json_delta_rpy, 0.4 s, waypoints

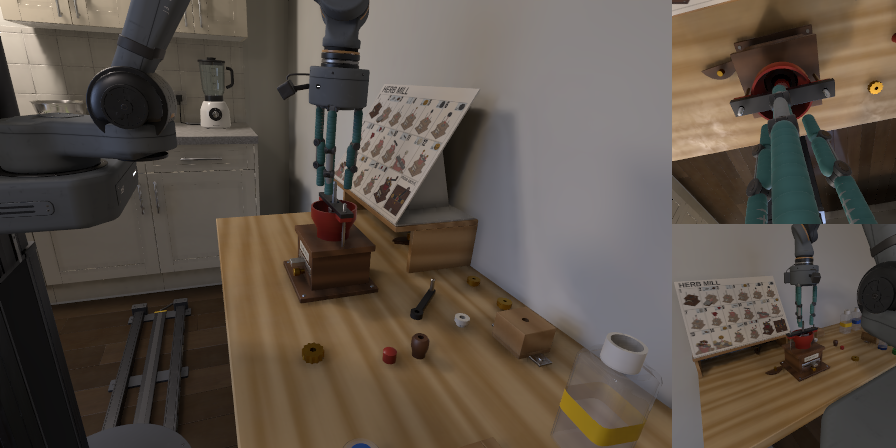R 520 -84 202, -2 4 -100, 50 -86 -4, 45. Base. Camera 303 -735 381, 31 88 -36, 95 -31 4

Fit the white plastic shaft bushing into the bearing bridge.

{"arm": {"position": {"x": -0.4, "y": 0.2, "z": 65.0}, "rotation": {"roll": 0.0, "pitch": 0.0, "yaw": 0.5}}}
